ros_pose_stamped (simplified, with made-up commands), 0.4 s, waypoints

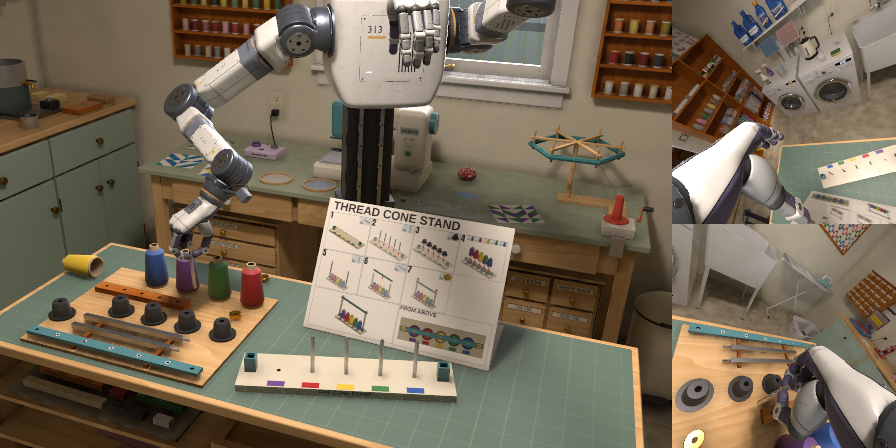R 359 -498 156, 2 -6 -100, 40 -92 7, 0, tips 18 36 106, 19 54 108, 7 45 65, -10 43 57, -22 41 52. L 558 -96 635, 0 0 -100, -100 0 0, 96, tips 15 12 123, 21 -106 124, 4 -106 125, -13 -107 122, -28 -104 102. Base. Camera 1739 -423 840, -90 16 -40, 17 99 2
right_pose: {position: {x: 0.3593, y: -0.4982, z: 0.1556}, orientation: {x: 0.979, y: 0.202, z: 0.005, w: 0.033}}
right_gripper: {position: 0.0000}
right_thumb: {thumb_x: 0.0180, thumb_y: 0.0357, thumb_z: 0.1058}
right_index: {index_x: 0.0193, index_y: 0.0544, index_z: 0.1081}
right_middle: {middle_x: 0.0068, middle_y: 0.0447, middle_z: 0.0646}
right_ring: {ring_x: -0.0101, ring_y: 0.0426, ring_z: 0.0574}
right_little: {little_x: -0.0216, little_y: 0.0410, little_z: 0.0525}
left_pose: {position: {x: 0.5577, y: -0.0960, z: 0.6346}, orientation: {x: 0.707, y: -0.707, z: 0.000, w: 0.000}}
left_gripper: {position: 0.0960}
left_thumb: {thumb_x: 0.0151, thumb_y: 0.0120, thumb_z: 0.1231}
left_index: {index_x: 0.0211, index_y: -0.1057, index_z: 0.1242}
left_middle: {middle_x: 0.0040, middle_y: -0.1062, middle_z: 0.1253}
left_ring: {ring_x: -0.0125, ring_y: -0.1069, ring_z: 0.1216}
left_little: {little_x: -0.0281, little_y: -0.1044, little_z: 0.1022}
base: {forward: 0.0000, left: 0.0000, turn_left: 0.000}

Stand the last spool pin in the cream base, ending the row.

right_pose: {position: {x: 0.4757, y: -0.4011, z: 0.1512}, orientation: {x: 0.952, y: 0.304, z: 0.012, w: 0.030}}
right_gripper: {position: 0.0003}
right_thumb: {thumb_x: 0.0176, thumb_y: 0.0388, thumb_z: 0.1041}
right_index: {index_x: 0.0197, index_y: 0.0510, index_z: 0.1064}
right_middle: {middle_x: 0.0068, middle_y: 0.0447, middle_z: 0.0645}
right_ring: {ring_x: -0.0102, ring_y: 0.0428, ring_z: 0.0572}
right_little: {little_x: -0.0209, little_y: 0.0407, little_z: 0.0529}
left_pose: {position: {x: 0.5576, y: -0.0958, z: 0.6343}, orientation: {x: 0.707, y: -0.707, z: 0.000, w: 0.001}}
base: {forward: 0.0000, left: 0.0001, turn_left: 0.000}
